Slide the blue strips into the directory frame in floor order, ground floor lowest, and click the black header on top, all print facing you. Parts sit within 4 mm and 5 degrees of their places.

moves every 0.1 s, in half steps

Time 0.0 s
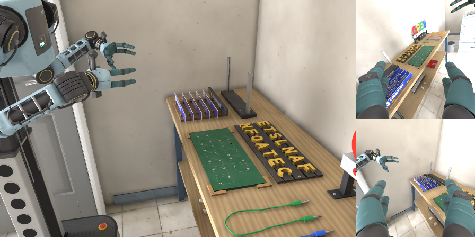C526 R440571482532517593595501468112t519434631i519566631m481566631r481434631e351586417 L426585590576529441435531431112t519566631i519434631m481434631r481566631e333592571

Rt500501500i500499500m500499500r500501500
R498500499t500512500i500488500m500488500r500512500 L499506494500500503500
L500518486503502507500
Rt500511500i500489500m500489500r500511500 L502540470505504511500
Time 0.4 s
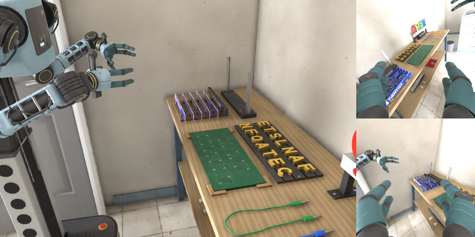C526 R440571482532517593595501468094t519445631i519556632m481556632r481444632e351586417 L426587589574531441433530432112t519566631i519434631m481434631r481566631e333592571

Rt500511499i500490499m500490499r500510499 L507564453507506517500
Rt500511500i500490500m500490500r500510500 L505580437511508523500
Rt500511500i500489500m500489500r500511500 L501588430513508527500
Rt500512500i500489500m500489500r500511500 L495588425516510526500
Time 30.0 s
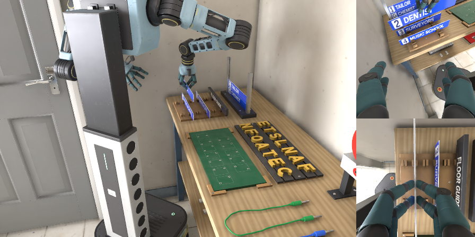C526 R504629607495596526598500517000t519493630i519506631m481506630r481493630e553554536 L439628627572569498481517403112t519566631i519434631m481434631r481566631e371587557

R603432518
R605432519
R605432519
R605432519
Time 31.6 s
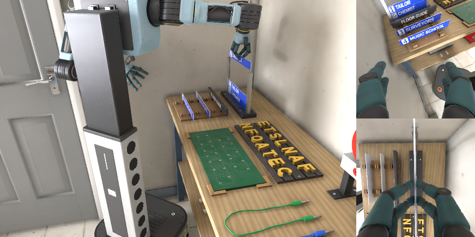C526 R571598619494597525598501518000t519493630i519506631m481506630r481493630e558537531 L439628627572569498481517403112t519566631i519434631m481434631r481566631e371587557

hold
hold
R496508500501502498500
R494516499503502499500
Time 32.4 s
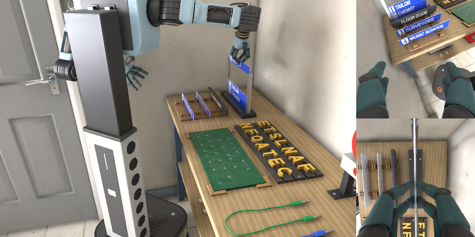C526 R571606619495596526599500517000t519493630i519506631m481506630r481493630e558540531 L439628626572569498481517403112t519566631i519434631m481434631r481566631e371587557

R497592498
R498596499
R497596498
R497590498e488532525
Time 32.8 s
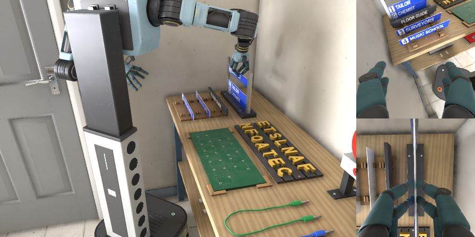C526 R571623620495596526599501517000t519493630i519506631m481506630r481493630e556546534 L439628627572569498481517403112t519566631i519434631m481434631r481566631e371587557

R497572498e490524522
R498548499t500511495i500483491m500484491r500516492
Rt500504498i500494497m500494497r500506497
R498504499t500499500i500501500m500501500r500499500
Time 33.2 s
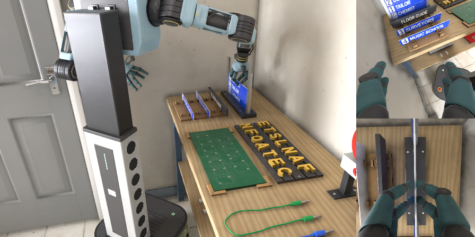C526 R571633620495596526599500517000t519493630i519507631m481507630r481493630e555550537 L439628627572569498481517403112t519566631i519434631m481434631r481566631e371587557

Rt500497500i500503500m500503500r500497500
Rt500495500i500505500m500505500r500495500
R498498499t500492500i500509500m500508500r500492500
Rt500494500i500507500r500494500
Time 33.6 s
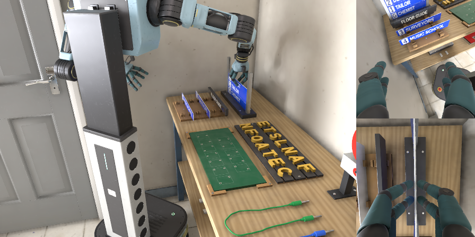C526 R571633619495596526599500517008t519487631i519512631m481512631r481488630e555550537 L439628627572569498481517403112t519566631i519434631m481434631r481566631e371587557

hold
Rr500499501
hold
R498490499
R498474499
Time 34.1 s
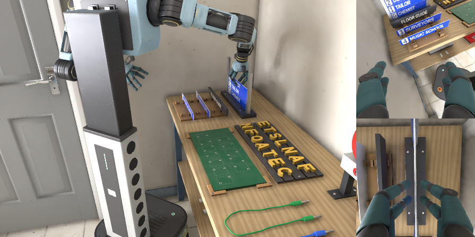C526 R571633619495596526599500517016t519484631i519516631m481516631r481484631e555549537 L439628627572569498481517403112t519566631i519434631m481434631r481566631e371587557

R492456498503500499500
R482438494509500501500
R464444491519500504500
R448464486529500505500
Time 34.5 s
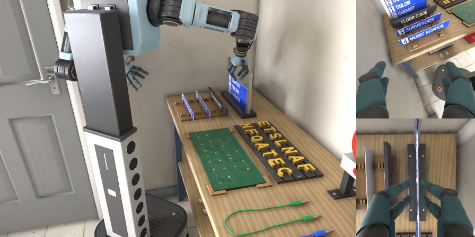C526 R568624619495595532599499517016t519484631i519516631m481517631r481484631e557546531 L439628627572569498481517403112t519566631i519434631m481434631r481566631e371587557

R429492479535498507500
R412512477537498508500
R398528476533498507500
R393544477525500505500
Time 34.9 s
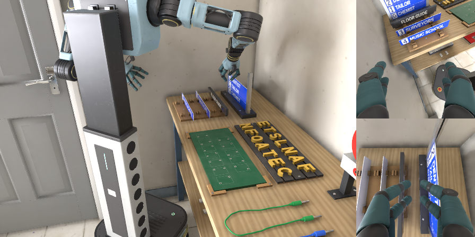C526 R554625616492586551598499517016t519484631i519516631m481517631r481484631e556545518 L439628626572569498481517403112t519566631i519434631m481434631r481566631e371587557

R389556480516500505500
R391566481
R395568481
R400568481
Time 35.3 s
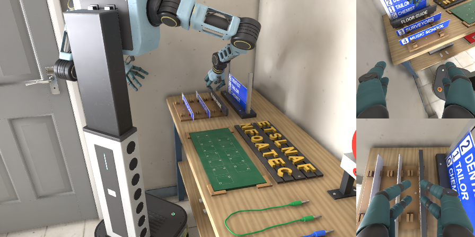C526 R535636612490582557599500517016t519484631i519516631m481517631r481484631e554552517 L439628627572569498481517403112t519566631i519434631m481434631r481566631e371587557

R415558483
R435544488
R458526492
R480512495
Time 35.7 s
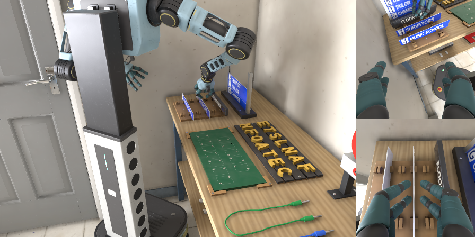C526 R523645610490582557599500517016t519484631i519516631m481517631r481484631e551560518 L439628627572569498481517403112t519566631i519434631m481434631r481566631e371587557

hold
hold
hold
R500512500
R501526498e497508512
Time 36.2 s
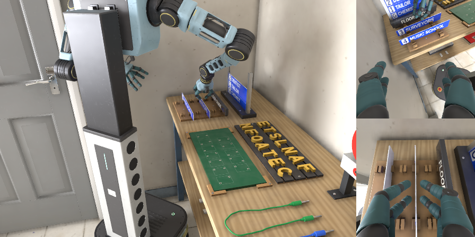C526 R522646610490582557598500517016t519484631i519516631m481517631r481484631e550560518 L439628627572569498481517403112t519566631i519434631m481434631r481566631e371587557

R499544497500498500500
R499554497t500504501i500495500m500496501r500506500
R498550499
R498538499t500504500i500495500m500495500r500506500
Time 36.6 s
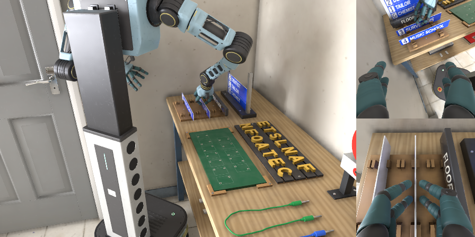C526 R522655610489582557598500518011t519486631i519513631m481514631r481488632e548564521 L439628627572569498481517403112t519566631i519434631m481434631r481566631e371587557

R499520497t500506500i500495500m500494500r500506500
R498508499t500506500i500495500m500494500r500506500
Rt500505500i500495500m500494500
Rt500505500i500495500m500494500r500501500
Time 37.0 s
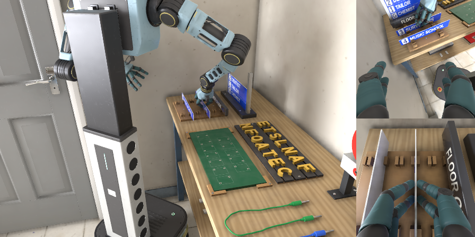C526 R522658610489582557598500518001t519492632i519509632m481509632r481492632e548566522 L439628627572569498481517403112t519566631i519434631m481434631r481566631e371587557

Rt500506497i500491496m500491496r500510495
R498498499t500511494i500483491m500483491r500519490
R498484499t500515491i500476485m500476485r500526484
R500464500i500477486m500477486
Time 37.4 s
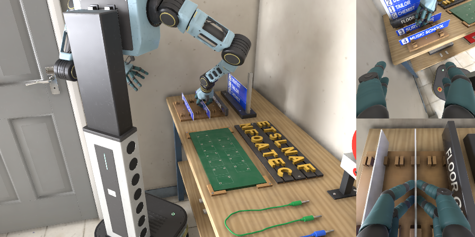C526 R522657610489582556598500518000t519494631i519507631m481507631r481493631e548565521 L439628627572569498481517403112t519566631i519434631m481434631r481566631e371587557

R502432501i500478487
R506406501r500524485
R519392504
R534388506
